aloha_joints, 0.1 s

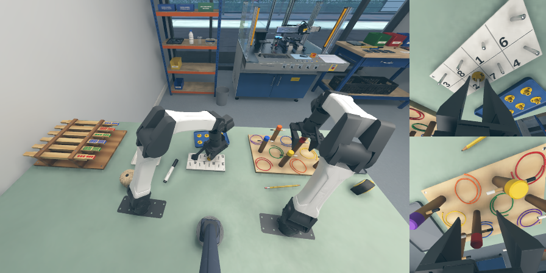R joints -17 23 78 79 90 -14, 375 -409 917, 1 1 -100, 6 100 1, 75. L joints 45 29 88 57 90 -3, 328 32 834, 8 -9 -99, 74 67 0, 31. Camera -81 9 1444, 67 8 -74, 12 -99 0
[0.789, 0.503, 1.528, 0.993, 1.567, -0.047, 0.41, -0.305, 0.396, 1.361, 1.376, 1.562, -0.243, 1.00]

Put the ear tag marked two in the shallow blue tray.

[0.788, 0.503, 1.529, 0.992, 1.565, -0.048, 0.21, -0.305, 0.396, 1.361, 1.376, 1.562, -0.243, 1.00]
